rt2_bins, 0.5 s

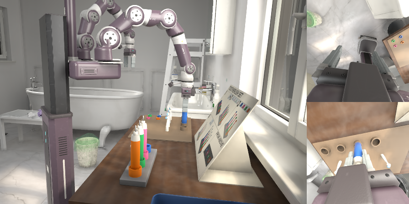R 459 -302 104, -1 1 -100, -68 -73 0, 27. L 424 282 318, 0 0 -100, 0 -100 0, 94. Base. Camera -372 -1203 370, 56 81 -19, 83 -56 3

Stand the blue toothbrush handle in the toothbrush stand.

0 122 122 159 128 128 128 197 128 128 128 128 128 128 0 128 128 128
